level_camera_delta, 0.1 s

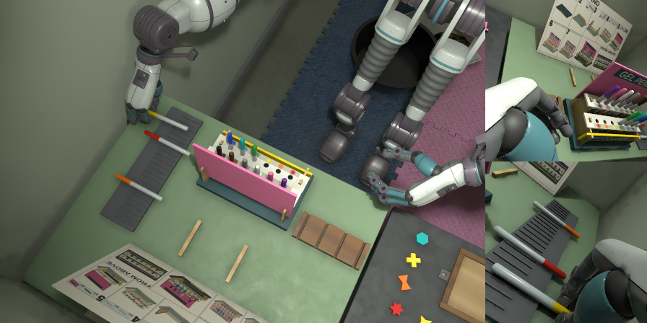R -263 1124 595, -6 100 3, -48 -1 -88, 6, tips 21 44 153, 30 70 155, 6 72 154. L 308 983 378, -65 47 60, 51 -31 80, 40, tips 21 -28 153, 30 -88 155, 6 -88 154. Camera 1147, -1 93 37, 100 1 0

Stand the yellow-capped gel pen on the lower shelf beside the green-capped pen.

R500492500500500500494t502525491i499484494m500493497 L500500500500500500501t500501500i500500500m500500500
